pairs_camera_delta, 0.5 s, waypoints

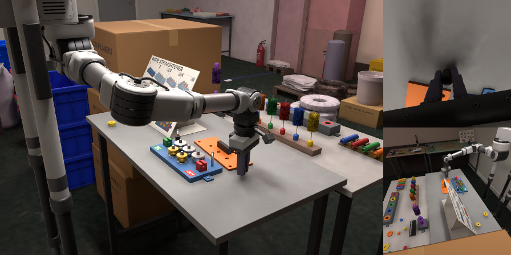R 156 129 1073, 0 92 38, -57 31 -76, 17. Base. Camera 550, 0 -93 -38

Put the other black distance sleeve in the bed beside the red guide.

position x=-40 y=-72 z=-8 rotation rx=-0.1 ry=+9.3 rz=+3.9 grip=-17 | base forward=+0 left=+0 turn_left=+0.0
